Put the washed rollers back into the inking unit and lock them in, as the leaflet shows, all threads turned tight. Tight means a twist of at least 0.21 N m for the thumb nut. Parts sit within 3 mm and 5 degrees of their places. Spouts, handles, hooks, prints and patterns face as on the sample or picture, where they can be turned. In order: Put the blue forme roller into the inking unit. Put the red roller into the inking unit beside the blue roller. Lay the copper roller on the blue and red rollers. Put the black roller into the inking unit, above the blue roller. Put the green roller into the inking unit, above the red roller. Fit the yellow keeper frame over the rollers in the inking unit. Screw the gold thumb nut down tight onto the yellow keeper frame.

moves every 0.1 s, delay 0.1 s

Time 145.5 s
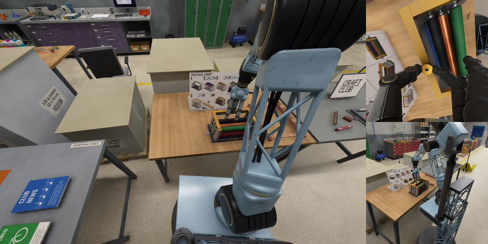C552 R585651400500600498472498404021t500476675i530595676m500520677r470599675e549514313 E503552

Rt500524490m500462481
Rt500511496m500483494
R499500499500497500500t500499500m500499500
R499500499500496500500m500501500
R499500499500496500500
R500500499500494500500t500500499
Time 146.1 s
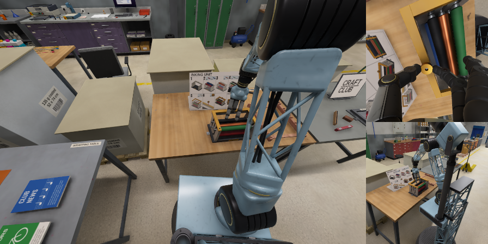C552 R584650400500600498474498403025t500474675i530595676m500522678r470599675e550514313 E503552

R500500499500491500500t500499500m500502500
R500500500500483500500t500495500i500507497m500506500r500506497
R500500500500473500500t500494500i500517491m500507500r500514491
R500500500500463500500t500494500i500519489m500505500r500514491
